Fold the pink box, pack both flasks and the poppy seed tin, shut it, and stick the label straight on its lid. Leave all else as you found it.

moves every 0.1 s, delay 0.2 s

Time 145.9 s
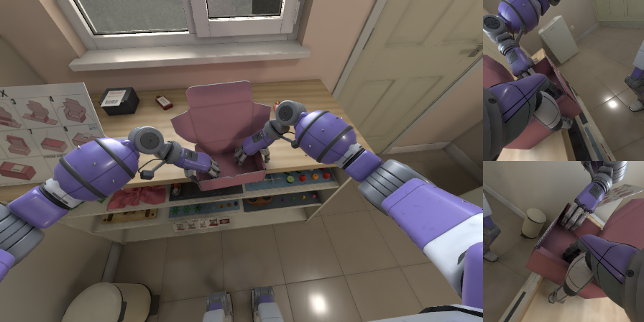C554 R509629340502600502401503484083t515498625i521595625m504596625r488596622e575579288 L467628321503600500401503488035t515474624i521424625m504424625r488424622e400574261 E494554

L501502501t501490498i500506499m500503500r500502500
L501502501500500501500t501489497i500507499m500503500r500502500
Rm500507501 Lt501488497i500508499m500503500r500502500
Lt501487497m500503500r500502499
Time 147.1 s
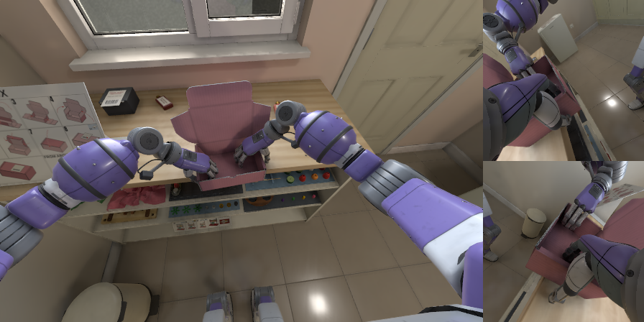C554 R509630340503600502401503484083t515498625i521595625m504596625r488596622e575579288 L466628321503600500401503488023t515468623i521430625m504431625r488431621e400574260 E494554

L498501501500500497500t502478492i499515496m500507498
L497500501500500497500t502477492r500502500
L497500501500500497500t502477491i500516495m501508497
Ri500499500 L498500501501500497500t503477491i500517495m501509497r500502500
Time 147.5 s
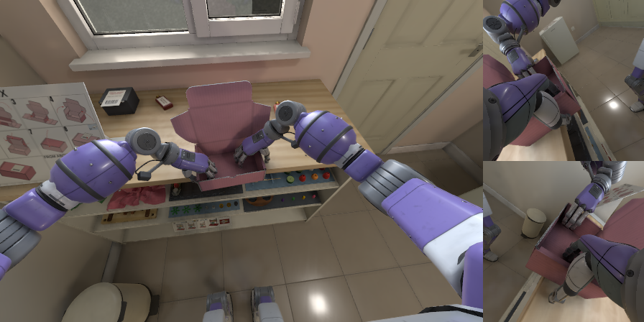C554 R509630340502600502401503484083t515498625i521596625m504596625r488596622e575579288 L465628320505600500401505488021t515467623i521430625m504431625r488432621e399574259 E494554

Rm500507503 L499499502501500497500t503478491i500517495r500502500
L499498502500500497500t503478491m500507498r500502500
L500498502500500496500t503478490i499515495m500507498r500503500
L500498502501500496500t503477489i499514495
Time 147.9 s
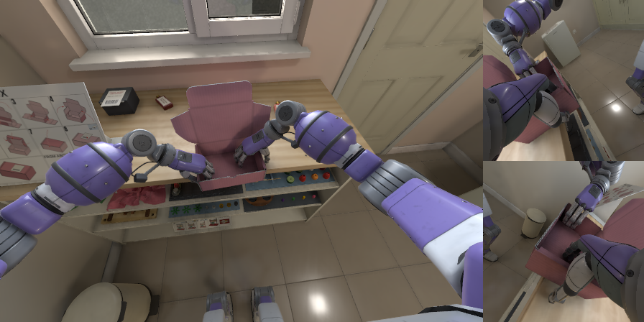C554 R509629340502600502401503484082t515498625i521595625m504595625r488596622e575579288 L464629320509600501401509488008t515460622i521437624m505437623r488435621e398574258 E494554

L500498501501500497500t503476489i499514495m500505499r500503500
Rm500508501 L501498502500500498500t504475488i499515494m500506498r500503499
L501498502t504475487i499517493m500508497r500503499
Lt504474486i499518493m500509497r500503499
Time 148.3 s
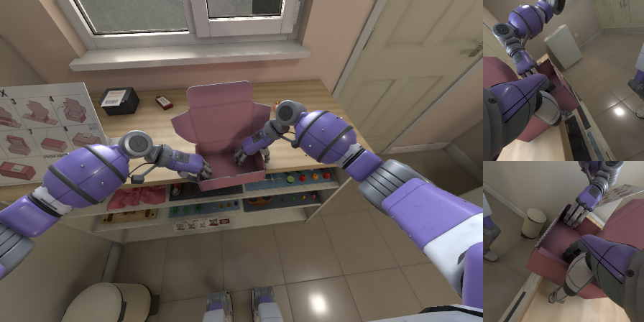C555 R509629340502600502401503484082t515498625i521595625m504595626r488596622e575579288 L463629320513599502402513488004t515458622i521439624m504439623r488438621e398575256 E494554

Lr500502500
R502509497t500502500i500496500m500500501r500497500 Lt503478489i499515494m500507497r500501500
R502498497t500503500i500495500m500496500r500496500 Lt502483493i499512496m501505498
R501483498t500503500i500495500r500496500 Lt502487495i500509497m501504498
R497465501t500503500i500496500r500496500 Lt502490497i500508498m500503499
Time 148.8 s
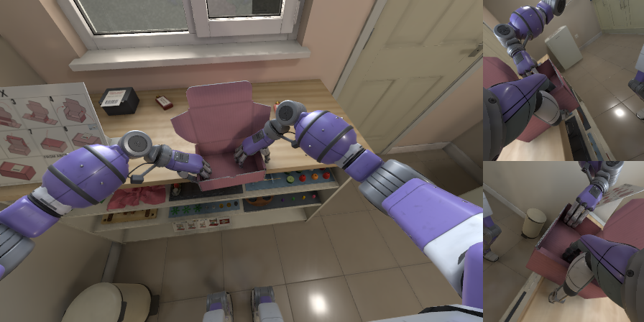C555 R510629339504600501401504484079t515500625i521592625m503596626r488593622e575578287 L463628320514599501402514488004t515458622i520439624m504440624r488440620e398575256 E494554

R494455501t500503500i500498500m500495500 Lt501492497i500507498m500503499r500500501
R488456500500502499500t500503500 Lt501493498i500506498
R479464499500504500500t500501500i500498500m500499500 Lt501494498m500502499
R464480497499508500500t500499500i500499500m500499500 Lt501495498i500505498r500501500
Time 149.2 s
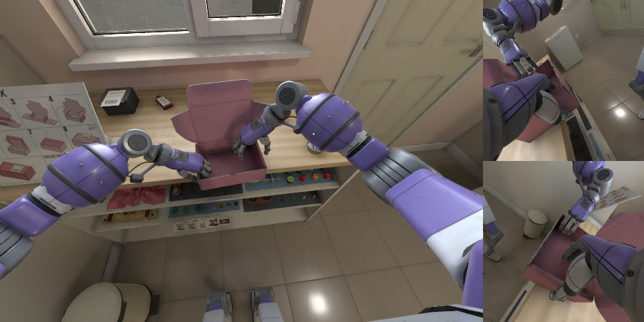C555 R507612339507600502401507485071t515504625i521589625m504589626r488590622e575573292 L463628320514599501402514488005t515459623i521438625m504439624r488439621e398575256 E494554

R452493496499513500500t499500500e475501509 Lm500503499
R446499495500515501500t500505500i500498500m500498499
R447500495500514501500t500510500i500495500m500497499 Lt500495499r500501500
R447501494500514501500t500498500i500501500m500501500 Li499505499m500502499
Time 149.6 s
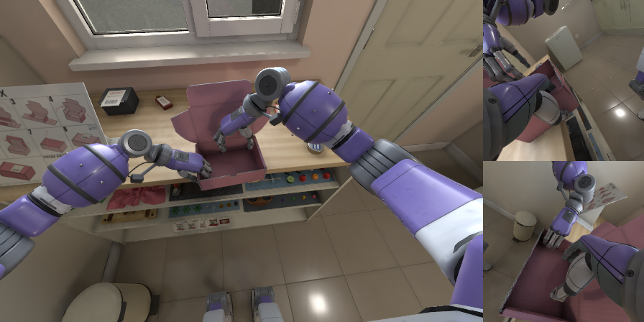C555 R491606338507600500400507499070t515504625i521588625m504589626r488590622e569572295 L464628320514599501402514488006t516459623i521438625m504439624r488440621e398575256 E494554

R454500495500512501500t500498500i500502500m500501501r500499500
R472500497501507501500t500496499i500504500 Lr500501500
Lm500503499
Ri500501500 Lr500502499
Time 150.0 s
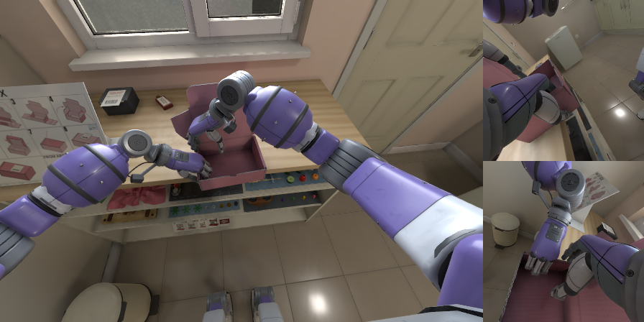C555 R470606335506600499402506518067t515506625i521588625m504588626r488589622e553574297 L464628320514599501402514488006t515460623i520439625m504439624r487440622e398575256 E494554

Rt500499500
R500501500
hold
R500502500 L500500499
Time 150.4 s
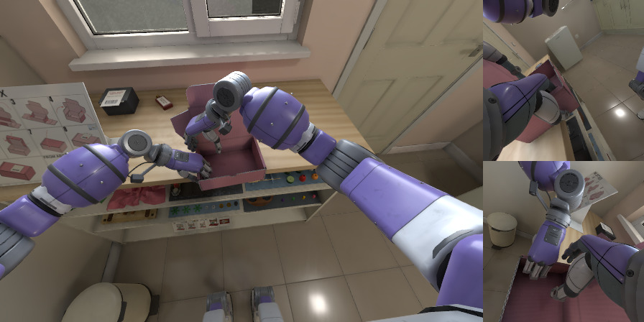C555 R470606335505600500402505518069t515505624i521588625m504588626r488589622e553574297 L464628320514599501402514488006t515460623i520439625m504440624r487441621e398575256 E494554

hold
L500501499
hold
hold
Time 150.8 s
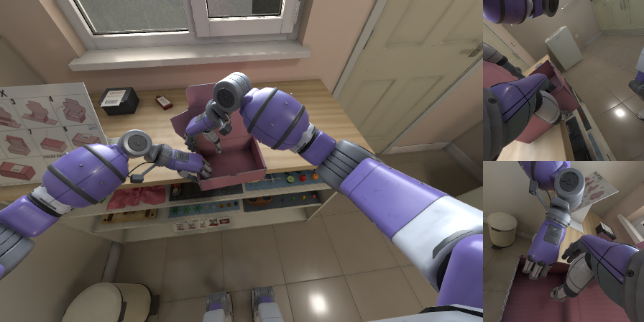C555 R470606335505600500402505518069t515505624i521588625m504588626r488589622e553574297 L464628320514599501402514488006t515460623i520439625m504440624r487441621e398575256 E494554

R500510501499499500500
R501519502
R502518501500499500500
R502511500 Lr501500500
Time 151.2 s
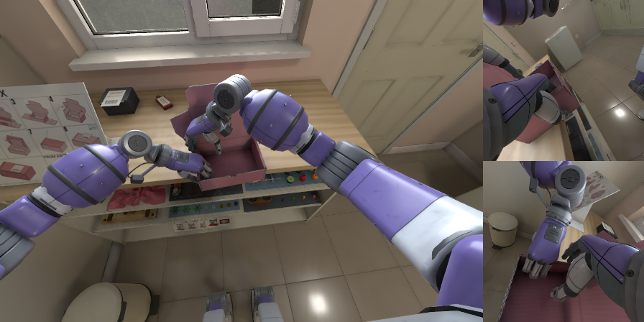C555 R470610336505600499402505517069t515505624i521588625m504588626r488589622e552575296 L464628320514599501402514488006t515460623i520439625m504440624r487441621e398575256 E494554

R503510499m500501500 L500501500t501495499
R504512499m500501500
R505514498 L500501500t501496499r500501500
R505516498 L500502500
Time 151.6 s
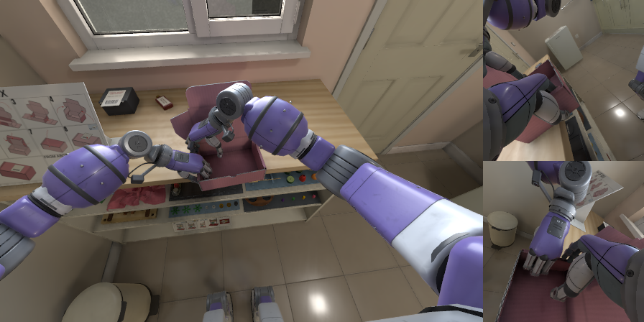C555 R470612336503600500401503516069t515505624i521588625m504588624r488589622e553577295 L463629320514599501402514488006t515459623i520438625m504440624r488440621e398575256 E494554

Rm500500502
R504514498m500500503
Rm500500504
Ri500499500
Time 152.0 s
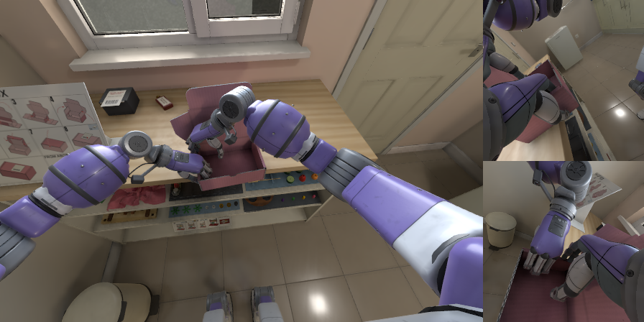C554 R470613336501600501401501516069t515505624i521589625m504589623r488589622e554578295 L463629320514599501402514488005t515459623i520438625m504440624r488440622e398575257 E494554

R504514499m501500504
Rm501499504
R504509498 Lt501490497i500508498m501505498r500502499
R504502498 L500499500t502486494i500511496m501506497r500503499
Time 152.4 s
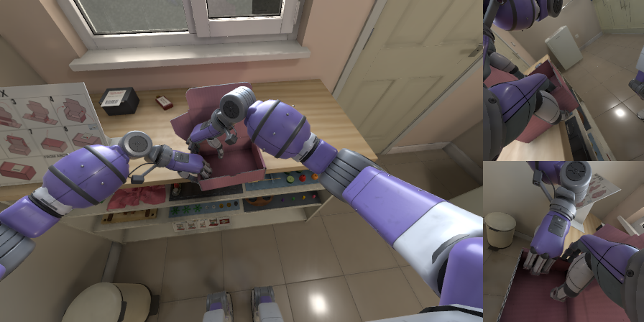C554 R470613336501600501401500516069t515505624i521589625m504588623r488589622e554578294 L463629320514599501402514488005t515459623i520438625m504440624r488440622e398575256 E494554

R503496499m501500504
R502490499 L500498500t502486494i500512496m500507497
R511486500499503498500m500498501 Lt502486495
R527485502500507500500m499499498
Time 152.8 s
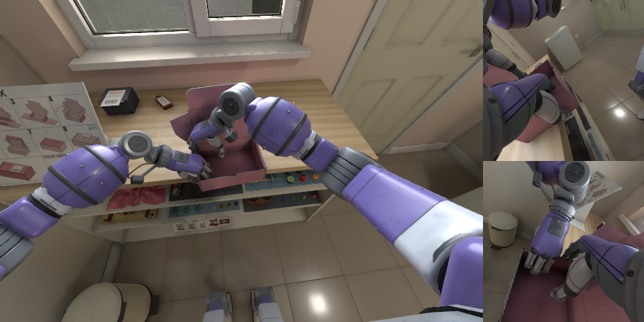C555 R472610335504600500401504516069t515505624i521588625m505589628r488589622e554576295 L464628319514599501402514488004t516458623i521439625m504440624r488441621e398575256 E494554

R538487503500509502500
R541488502500510502500m500500498 L501500500
R540488502500510502500
R540488503500510502500
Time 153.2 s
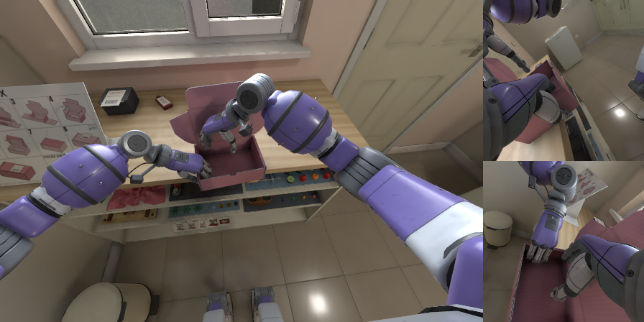C555 R485604337502600500404502529068t515505624i521588625m504588626r488589622e567576293 L463628320514599501402514488004t516459623i521439625m504440624r488441621e398575256 E494554

R539491505500510501500 L499500506
R537496507500511500500 L498500515500502500500
R536498509500511500500 L497500521
R536499510500511500500 L496501522500502500500e510497518
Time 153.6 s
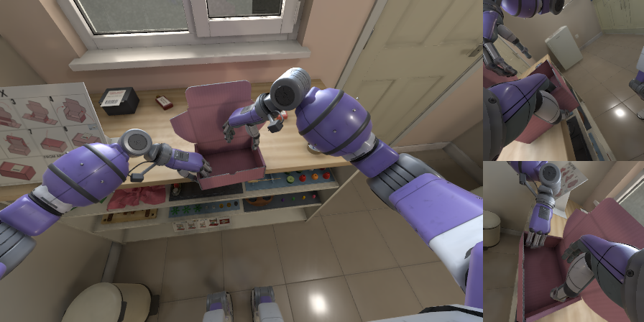C555 R500600338500600500409500541069t515505624i521588625m504588626r488589622e578575289 L463628322514599501402514489004t516459623i521439625m504440624r488441621e398575257 E494554

R536498509500512500500 L496501522500502500500
R535498508500512500500 L496500522500502500500
R535498509500511500500 L496500522501502500500
R536499510499511500500 L496500522501503500500
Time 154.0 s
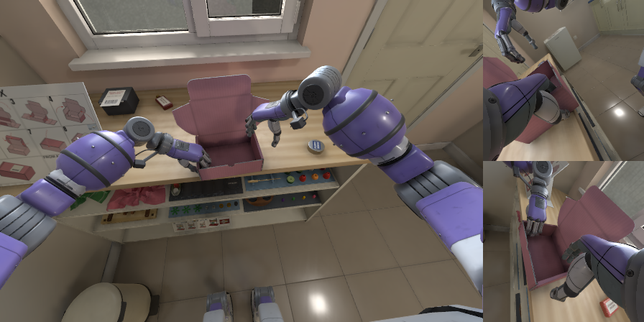C555 R518599343499600501419499558069t515505624i521588625m504588626r488589622e590573282 L461628332514599500401514492004t516459623i521439625m504440624r488441621e405574266 E494554

R536499509499511499500 L497501522
R536498509500512499500 L497500523500502500500
R526499506500509500500 L497500516
R512500503 L499500507
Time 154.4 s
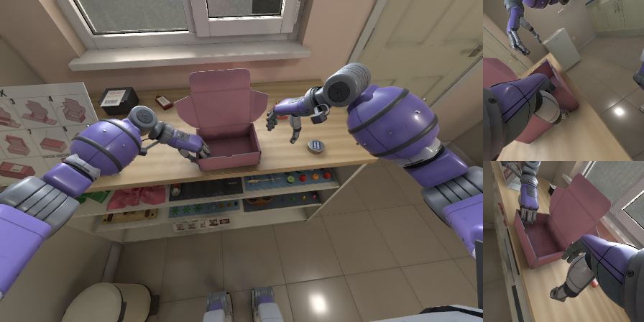C555 R534598347500600500430500571069t515505624i521588625m504588626r488589622e598570277 L460628342514599500401514496004t516459623i521439625m504440624r488441621e412572275 E494554

hold
hold
L499500500t501487495i499511496
Lt500494498i500505499m500503499r500501500
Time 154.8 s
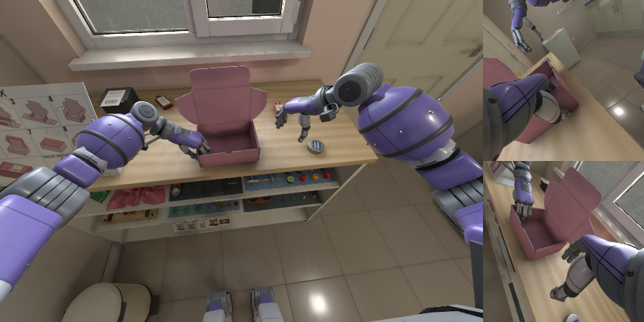C555 R537598348500600500433500574069t515505624i521588625m504588626r488589622e599569276 L459628344514599500401514496004t516459623i521439625m504440624r488441621e414571276 E494554

Lt500501500i501500500m500499500r500499500
Li500499500
Lt500502500i500499500m500498500r500498500
Lt500502500i500498500m500498500r500498500
R500500500 Lt500503500i500497500m500497500r500496500
Lt500514500i500491499m500491500r500491500
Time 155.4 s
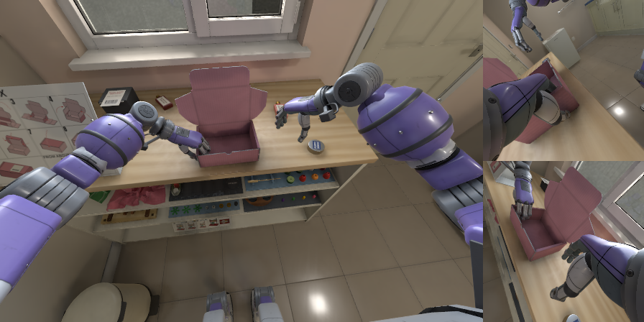C555 R536598348500600500432500574069t515505624i521588625m504588626r488589622e599569276 L459628344514599500401514496010t516461623i522436626m504438625r488439622e414571276 E494554

Lt500519501i500487500m500486501r500490500
Lt499521501i500484500m500483501r500485500
Lt499520500i499483500m500482500r500482500
Lt500519500i499483500m500482500r500484501
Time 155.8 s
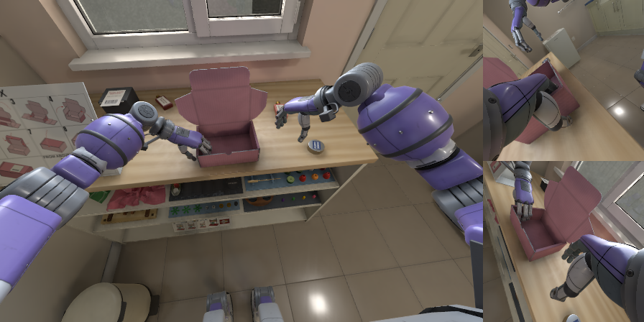C555 R536598348500600500432500574069t515505624i521588625m504588626r488589622e599569276 L459628344514599500401514496041t515479624i522423626m504424625r488427622e414571276 E494554

Lt500519500i500485500m500482500r500482500
Li500489500r500486499
Lt500507500i500495500m500496500r500491499
hold
